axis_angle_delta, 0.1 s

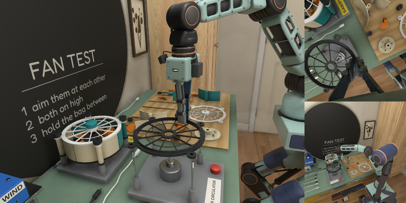R 439 383 177, 0 0 -100, -24 -97 0, 11. Base. Camera 321 929 442, 35 -87 -36, -94 -35 -6

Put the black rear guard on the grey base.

position: 0.0 0.0 -0.5; rotation: 1.00 -0.02 0.00 0.3; gripper: 0.0
base: 0.0 0.0 0.0
